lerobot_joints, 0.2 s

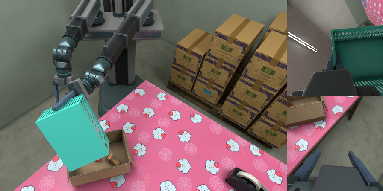R joints 10 57 56 0 -64 0, 659 -282 150, 43 -8 -90, -18 -98 0, 80. L joints -23 161 166 4 20 -125, 932 -192 443, 88 -34 33, 45 37 -81, 4. Torso joints 655. Camera 1296 3 916, -65 11 -76, 10 99 5
{"right_j1.pos": 10.4, "right_j2.pos": 56.5, "right_j3.pos": 56.5, "right_j4.pos": 0.1, "right_j5.pos": -64.0, "right_j6.pos": 0.0, "right_grip.pos": 100, "left_j1.pos": -22.6, "left_j2.pos": 161.3, "left_j3.pos": 166.3, "left_j4.pos": 3.6, "left_j5.pos": 19.7, "left_j6.pos": -124.6, "left_grip.pos": 5, "t1.pos": 655.5}

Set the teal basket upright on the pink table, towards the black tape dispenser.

{"right_j1.pos": 10.4, "right_j2.pos": 56.5, "right_j3.pos": 56.5, "right_j4.pos": 0.1, "right_j5.pos": -64.0, "right_j6.pos": 0.0, "right_grip.pos": 100, "left_j1.pos": -22.8, "left_j2.pos": 157.9, "left_j3.pos": 162.9, "left_j4.pos": 4.0, "left_j5.pos": 23.7, "left_j6.pos": -125.8, "left_grip.pos": 0, "t1.pos": 655.5}
